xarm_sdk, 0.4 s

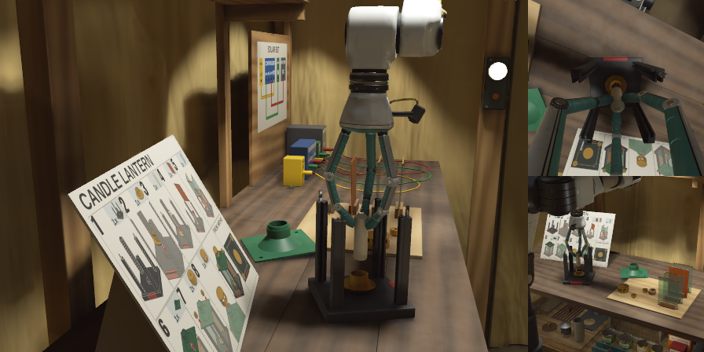R 537 79 142, 1 4 -100, 18 98 4, 16, tips 0 -12 199, 13 8 199, -13 9 199. Camera 513 933 402, 21 -95 -22, -98 -21 0
arm.set_servo_cartesian([537.3, 79.4, 142.1, 177.9, 0.4, 169.7])
arm.set_gripper_position(78)
arm.move_thumb(0.0, -11.8, 198.7)
arm.move_index(13.3, 8.4, 199.0)
arm.move_middle(-13.3, 8.6, 198.8)

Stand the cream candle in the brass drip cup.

arm.set_servo_cartesian([537.5, 79.1, 121.4, 177.7, 0.7, 169.8])
arm.set_gripper_position(6)
arm.move_thumb(0.0, 1.3, 194.5)
arm.move_index(-8.6, -2.6, 190.0)
arm.move_middle(8.7, -1.5, 190.6)
